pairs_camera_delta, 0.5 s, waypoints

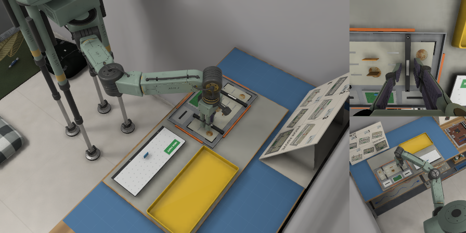R 133 21 1382, 3 59 81, -62 64 -45, 30. Camera 1165, -3 -59 -80

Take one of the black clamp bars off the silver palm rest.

position x=+0 y=+1 z=+3 rotation rx=-0.1 ry=+0.2 rz=-0.1 grip=-10
